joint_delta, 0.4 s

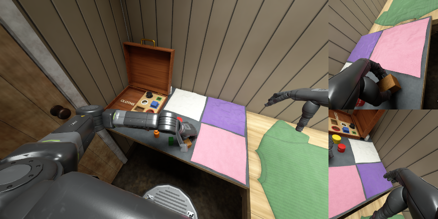R joints 68 69 -48 110 88 -75 2, 451 -300 1101, 0 0 -100, 82 57 0, 96, tips 15 -12 123, 21 106 124, 4 106 125, -13 107 122, -28 104 102. L joints 55 34 -81 118 38 -62 36, 368 0 872, 0 0 -100, -65 76 0, 29, tips 15 -24 124, 24 -68 125, 6 -68 125, -9 -41 58, -21 -40 52. Torso joints 340. Base. Head 18 48. Camera 72 23 1429, 62 21 -75, 31 -95 -1

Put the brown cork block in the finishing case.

R498500499500499502500500t500500500i500500500r500500500l500500500 L564513533547574444514485t502484496i499509498m500509497r499499499l500499498 T501 B500500500
